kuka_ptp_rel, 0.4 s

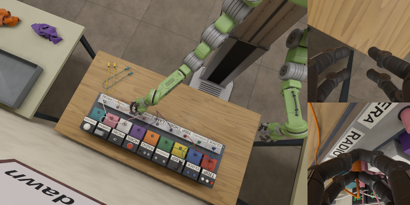R joints 24 35 -7 67 5 -78 -37, 635 -520 85, 34 -44 -83, 79 61 0, 0, tips 18 -4 145, 18 5 146, -18 6 146, -18 -12 147. L joints 10 -30 90 45 49 -132 67, 463 263 167, 1 0 -100, -88 -47 0, 24, tips 18 20 147, 18 -20 146, -18 -20 146, -18 20 147. Torso joints 786. Base. Camera 802 -303 1237, -23 -10 -97, -40 92 0

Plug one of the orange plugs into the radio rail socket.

R: PTP_REL {A1 0.12, A2 4.23, A3 -1.23, A4 -6.20, A5 -1.74, A6 3.84, A7 -0.41}
